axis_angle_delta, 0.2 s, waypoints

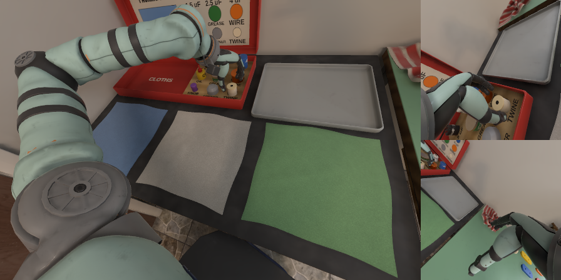R 477 -203 272, 0 0 -100, 96 29 0, 81, tips 13 -10 103, 18 89 104, 3 90 105. L 550 292 64, 0 0 -100, -97 24 0, 51, tips 13 -8 104, 18 -72 106, 3 -71 105. Base. Head 38 42. Camera 226 52 384, 33 46 -83, 58 -79 -20

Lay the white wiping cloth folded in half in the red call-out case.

right position: 0.0 0.0 0.0; rotation: 1.00 0.01 0.03 0.1
left position: -0.6 -0.1 2.1; rotation: 0.93 0.32 -0.16 0.1; gripper: 5.4; thumb: 0.0 0.2 0.0; index: 0.0 -0.1 0.0; middle: 0.0 -0.2 0.0
head: 0.1 -0.2
